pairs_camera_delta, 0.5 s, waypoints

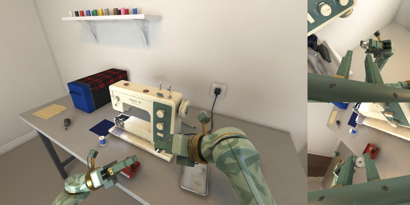R 26 137 437, -64 19 75, 75 35 56, 23. L -74 195 470, 89 -46 -2, -13 -21 -97, 27. Base. Head 19 29. Camera 551, 0 -87 -49

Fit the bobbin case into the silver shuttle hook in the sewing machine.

R: position x=-6 y=-5 z=+2 rotation rx=+2.5 ry=-20.4 rz=+1.8 grip=-4 | L: position x=+44 y=-16 z=-14 rotation rx=-3.5 ry=+9.9 rz=-2.4 | base forward=+0 left=+0 turn_left=+0.0 | head pan=+0.3 tilt=+0.0
